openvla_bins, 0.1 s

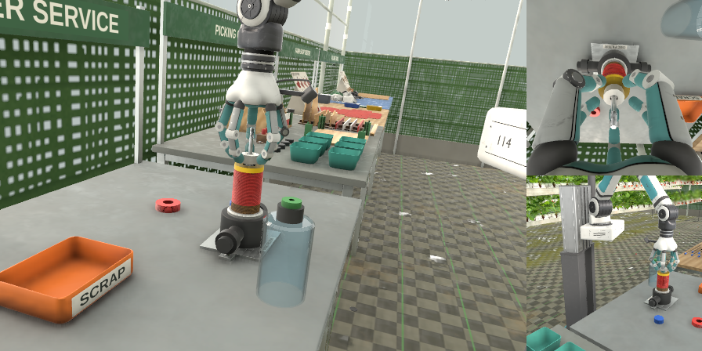R -24 -43 792, -9 96 27, -93 1 -37, 51, tips 0 -33 147, 32 -10 146, 19 27 147, -20 27 146, -31 -10 146. Base. Camera 353, 9 -96 -27

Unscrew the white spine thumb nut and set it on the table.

128 128 128 124 168 139 76 128 131 128 126 128 128 126 125 128 129 126 128 130 128 128 128 128 128
